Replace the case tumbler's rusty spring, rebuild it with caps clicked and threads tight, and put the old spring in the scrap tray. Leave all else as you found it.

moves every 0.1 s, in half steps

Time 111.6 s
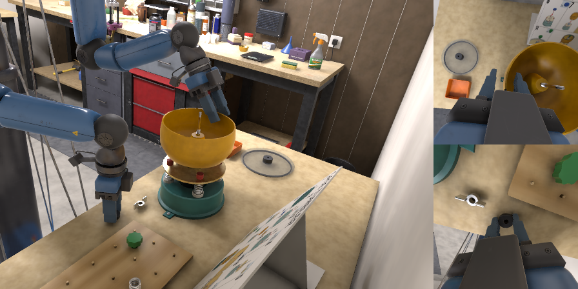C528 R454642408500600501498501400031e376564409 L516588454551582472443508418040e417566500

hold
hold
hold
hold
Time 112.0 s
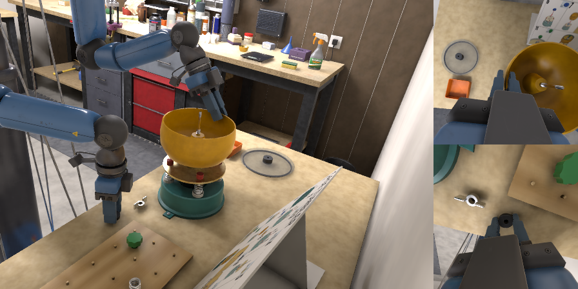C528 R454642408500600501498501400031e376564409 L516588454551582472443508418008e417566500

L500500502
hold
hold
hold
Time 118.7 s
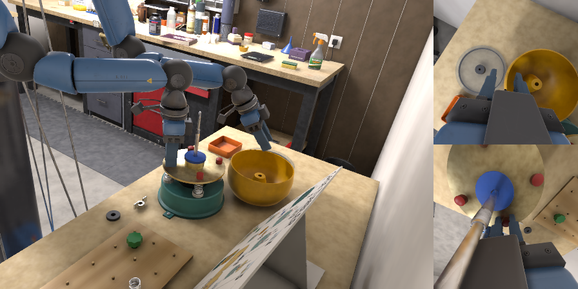C528 R485614432500600500517500401017e407551418 L556613472558581496479510403040e445560494

hold
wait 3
R498486500
R498474500
R497462495
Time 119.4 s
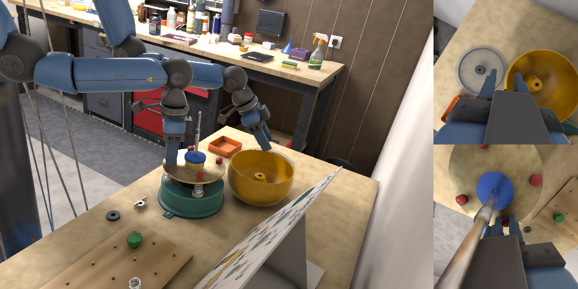C528 R485612432500600500517500401017e406551418 L556613472558582496479509403040e445560494

R493472486500502500500 L496496499
R484486460500508500500
R478496432500512500500
R470508408500516500500
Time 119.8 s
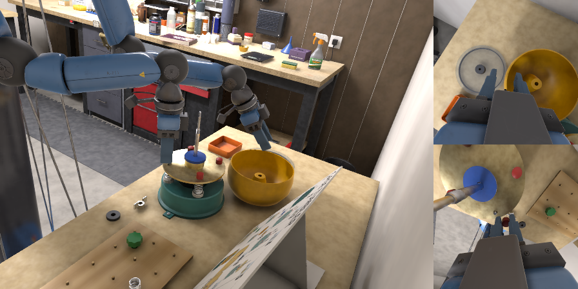C528 R482608423500600500512500401017e403554415 L556613472558581495479509403040e444560494

R465516395500520500500
R461524392500522500500
R461528392500524502500
R463534394498524502500
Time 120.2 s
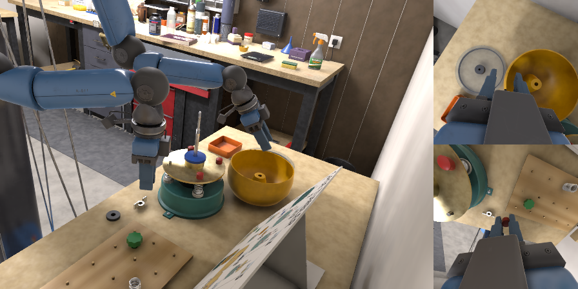C528 R475612403500600501498501400017e395558406 L556613471558581496479510403040e444560494

R464542398498526500500
R467552403498526500500
R470560410498526500500
R476564430500524500500
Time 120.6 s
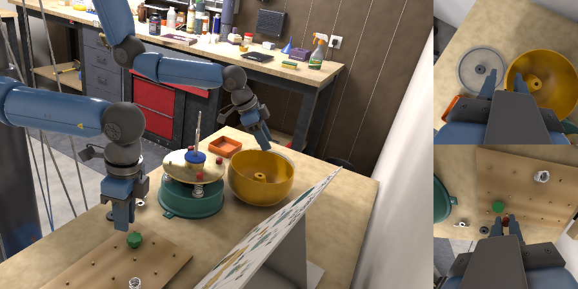C528 R467624378500600500476500403017e390559400 L556613471558581496479509403040e444560494

R484564452500520500500
R493556476
R497546493498504500500
R500534500 L500500502
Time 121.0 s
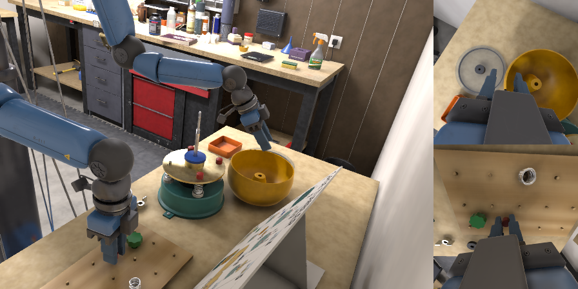C528 R465636371500600500467500406017e392558397 L556613471558581496479510403040e444560494

R500520502
R500508500
R500502500
hold
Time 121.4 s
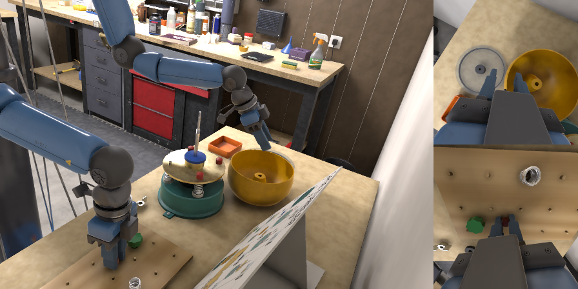C528 R465640371500600500466500406017e393558397 L556613472558581496479509403040e444560494

hold
R500502500500500500519
hold
hold
hold
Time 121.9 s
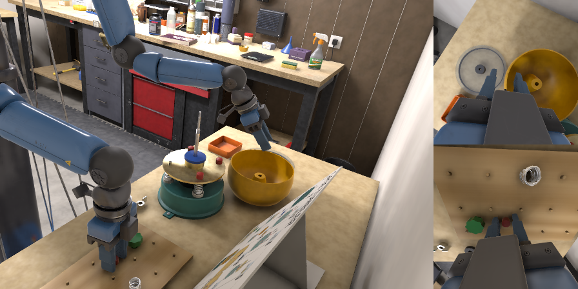C528 R465640371500600500466500406036e393558397 L556613472558581496479510403040e444561494

hold
hold
R500496500
R500482500
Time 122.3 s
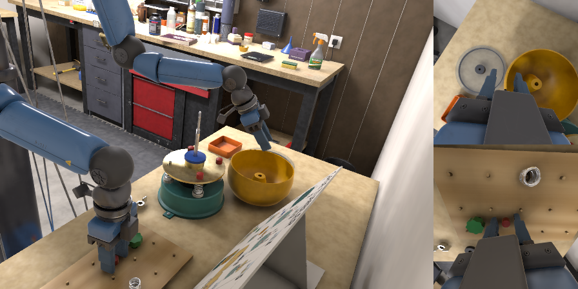C528 R465640371500600500466500406036e393558397 L556613471558581496479510403040e444561494

R498464502500498498500
R496446507498498491500
R494432517495498485500
R489414534492494478500
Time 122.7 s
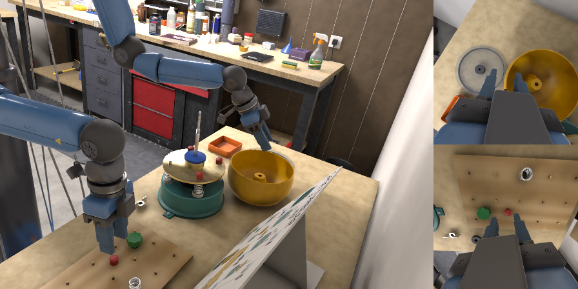C528 R464626374509600497468500405036e385561400 L556613471558582496479510403040e444561494

R483404552491492474500
R483402564492490472500
R485402572496488473500
R488406577497486475500
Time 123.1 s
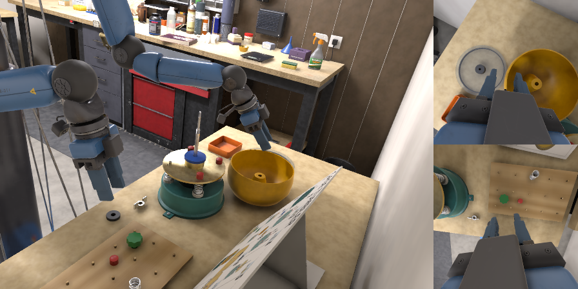C528 R460604388530595494476501403036e368566407 L556613472558581496479509403040e444560494

R493410580499484477500
R500414588500484480500
R505418595502482482500
R514426601505478487500
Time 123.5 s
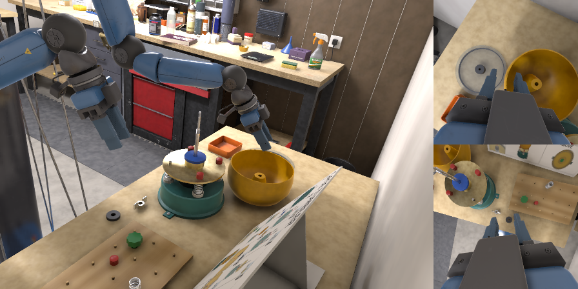C528 R460586408544590499489504401036e362566409 L556613471558581496479510403040e444560494

R525438605506478491500
R539454606503476496500
R553472607501476504500
R565498601499476512500
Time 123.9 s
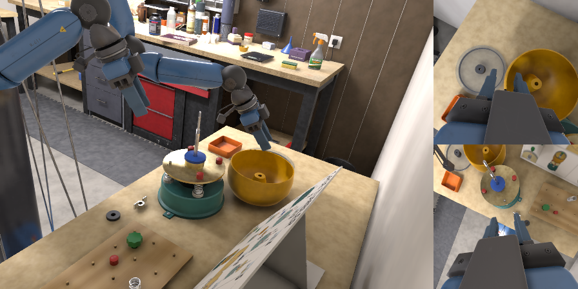C528 R468577428545589507505505400036e374565412 L556613471558581496479510403040e444561494

R573520591496476518500
R576542577493478523500
R575556563490482527500
R566562545490486527500
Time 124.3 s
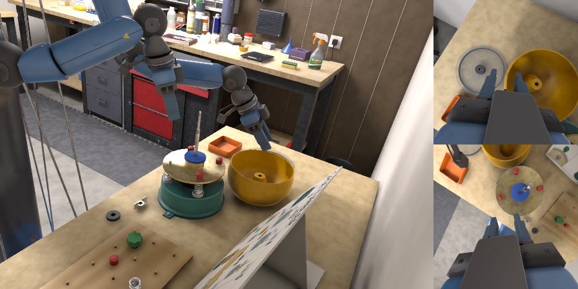C528 R484586445527596507520502402036e396557421 L556613472558581496479510403040e444561494

R557562532491488525500
R546562522493490523500
R536558516494494521500
R527556510494496519500
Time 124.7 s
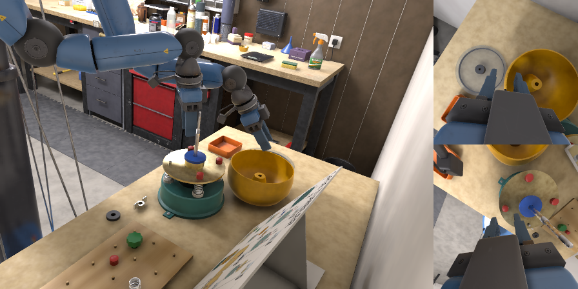C528 R496601452507600502527500404036e413545427 L556613472558581496479510403040e444561494

R519554506494496517500
R510554502498498510500
R502550500499500504500
R498536498
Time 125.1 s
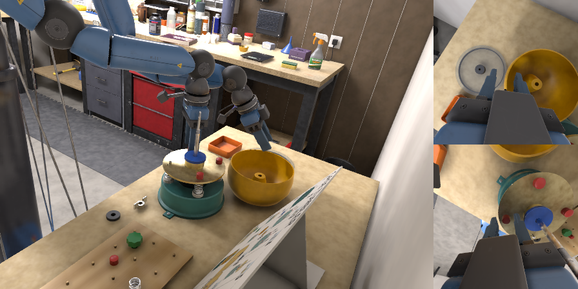C528 R498611452500600500528500404036e423535430 L556613472558581496479510403040e444561494

R498520500500500498464
R500508500
R500502500
hold
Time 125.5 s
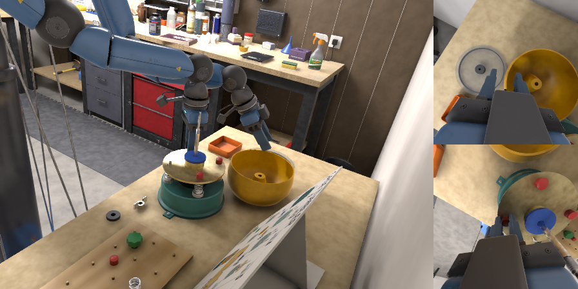C528 R497614452500600500528500404017e423534430 L556613471558581496479510403040e444560494

hold
hold
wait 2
R500484500
R498470500
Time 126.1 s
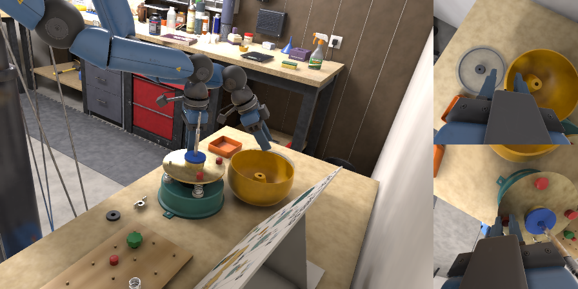C528 R497614452500600500528500404017e423535429 L556613472558582496479509403040e444561494

R492460500
R476472497
R442490492500502500500
R413504484500506500500 L498498500500500502496
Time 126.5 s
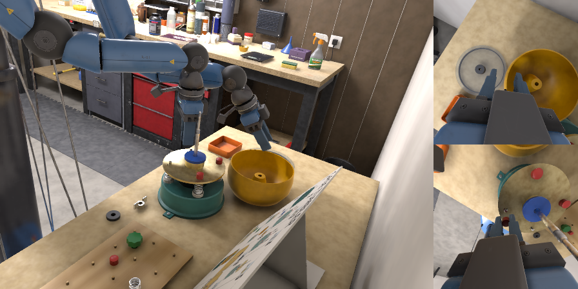C528 R492608451501600500528500404017e415543427 L556613472558581496479509403040e444560494

R396520472500508502500 L493488494501502506500
R388532460500508502500 L482476486504506511500
R391544446500510502500 L458468465509512524500
R401554436500512500500 L432466445512516539500
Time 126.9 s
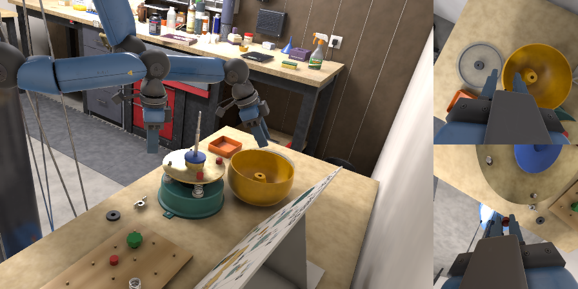C528 R468614443500600500521500402017e391559420 L551609468549587496473510404036e446560492

R424566425500512500500 L415470429513518546500
R445574419500510500500 L406478421511520545500
R470570428500508500500 L406488421508520540500
R490564443500506500500 L411496426507518536500
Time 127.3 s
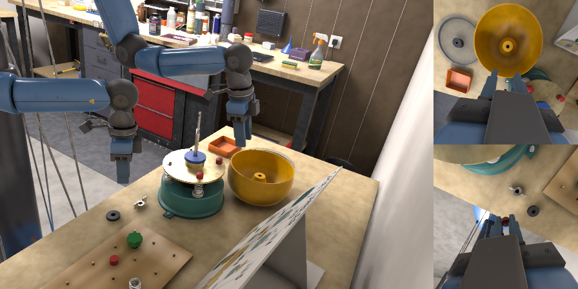C528 R456628428501600501514501401017e377564413 L534604453522598498459507409036e449558485

R499558467 L425504437504514529500
R499550487 L441510451501510523500
R501536496498502500500 L461514469501506515500
R500524500 L479514485500502508500
